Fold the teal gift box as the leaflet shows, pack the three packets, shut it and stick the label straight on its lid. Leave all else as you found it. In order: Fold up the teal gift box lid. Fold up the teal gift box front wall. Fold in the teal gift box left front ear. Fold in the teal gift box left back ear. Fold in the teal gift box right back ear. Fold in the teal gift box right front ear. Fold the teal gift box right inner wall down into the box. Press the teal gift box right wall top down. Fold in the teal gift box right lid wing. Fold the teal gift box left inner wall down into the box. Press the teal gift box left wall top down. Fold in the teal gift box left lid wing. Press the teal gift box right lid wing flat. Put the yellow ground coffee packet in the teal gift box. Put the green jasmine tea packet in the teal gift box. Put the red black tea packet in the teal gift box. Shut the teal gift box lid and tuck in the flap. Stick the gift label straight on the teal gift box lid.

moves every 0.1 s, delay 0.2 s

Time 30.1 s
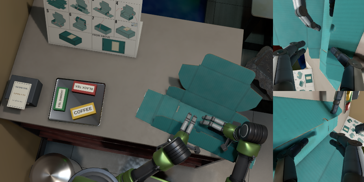C573 R578831315430560539446420528057t500464645i512538647m488538647e585812221 L555820314540555573474584452067t500542645i512457646m488457646e472813241

L494496486t500506500
L491493478
L488495473
L487499470t500501500
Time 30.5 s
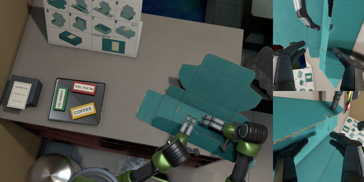C573 R578831315430560539447420528058t500463645i512538647m488538647e585812221 L553819310540555573474584452073t500547646i512457646m488457646e469813240

L487505470
L489510472t500498500
L489513478498507501500t500493500i500509500m500509500
L490513488495518503500t500489500i500511500m500511500
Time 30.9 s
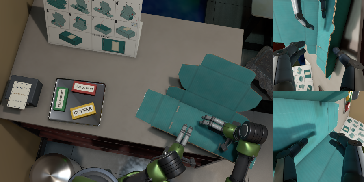C573 R578831315430560539447420528058t500463645i512538647m488538647e585812221 L549819300540555573474584452074t500548646i512457646m488457646e460812238

L489512497492530504500t500488500i500505500m500505500
L488509503492536502500t500494500i500505500m500505500
L487506504493539499500t500495500
L484502504495539495500t500497499i500503500
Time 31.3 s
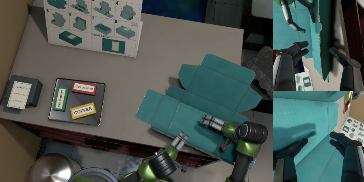C573 R578831315430560539447420528058t500463645i512538647m488538647e585812221 L546824297557561556458579456054t500537646i512465646m488465646e455810231

L482499503499539491500t500489498i500508499m500508499
L479498503502539488500t500497500i500502500m500502500
L477499504506538487500t500500501i500499500m500499500
L474500505509537486500t500504501
